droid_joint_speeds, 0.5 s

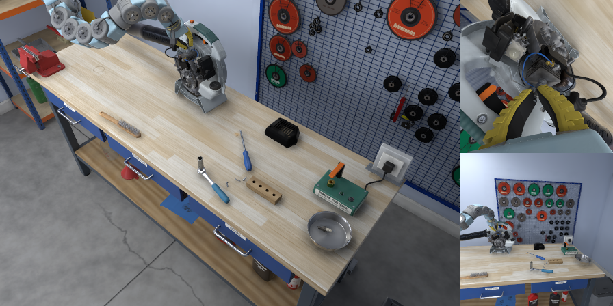R joints -51 8 25 27 70 -33 97, 482 428 278, -2 46 -89, -44 -80 -41, 3. Torso joints 543. Base. Camera 1727 -374 1150, -53 44 -73, 65 76 -1

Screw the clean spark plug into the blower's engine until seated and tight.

[0.01, 0.00, -0.01, 0.00, -0.02, -0.01, 0.06, 0.84, -0.001, 0.000, 0.000, 0.000]
